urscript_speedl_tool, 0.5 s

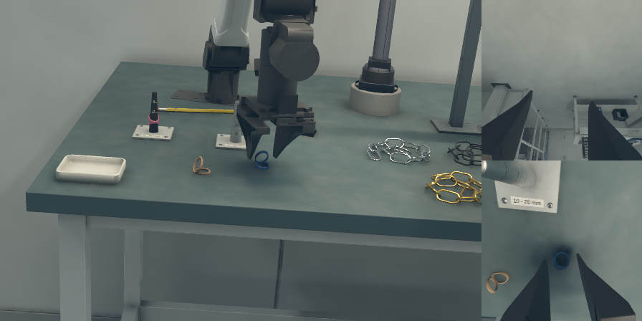R 60 389 1064, 1 100 -4, 96 0 29, 39. L 472 296 771, -5 89 -46, 97 -7 -23, 75. Camera 412, 2 36 93, 100 -7 0

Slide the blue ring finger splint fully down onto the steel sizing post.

speedl(in_tool([0.002, 0.000, 0.020, 0.00, 0.00, 0.00]), a=5) # right
rq_move(121) # right
speedl(in_tool([0.000, 0.000, 0.000, 0.00, 0.00, 0.00]), a=5) # left
rq_move(0) # left
